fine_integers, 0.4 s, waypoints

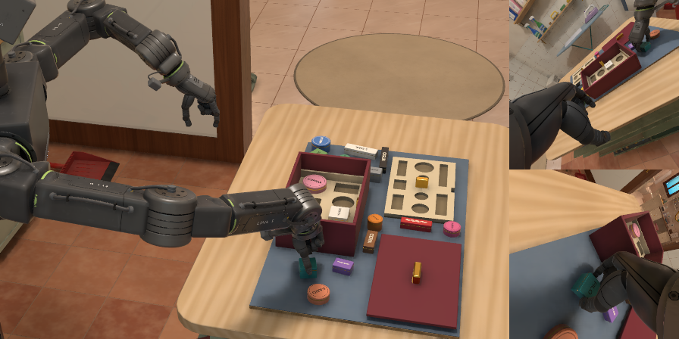R 651 -131 36, 19 -22 -96, 10 97 -21, 26, tips 13 13 105, 13 66 105, 5 36 62, -9 34 56, -18 33 50. L 464 199 212, 0 0 -100, -98 22 0, 32, tips 13 -8 104, 12 -70 106, 5 -37 62, -9 -34 55, -18 -33 50. Base. Camera 364 -1503 1180, 11 83 -54, 99 -14 -2
65058,-13081,3567,1119,29204,-3217,2550,1303,1301,10475,1288,6576,10511,471,3648,6242,-851,3427,5569,-1821,3290,5035,46367,19880,21163,19633,-24524,28,3241,1267,-846,10448,1205,-7020,10583,531,-3673,6202,-866,-3422,5536,-1763,-3315,4971,0,0,0

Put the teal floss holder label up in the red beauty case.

65056,-13089,3580,1252,29194,-3231,1832,1306,1730,10384,1293,6122,10519,469,3648,6234,-859,3345,5533,-1753,3241,4967,46368,19910,21175,19586,-24663,64,3229,1249,-786,10448,1204,-7009,10583,533,-3677,6179,-878,-3404,5450,-1734,-3316,4986,0,0,0
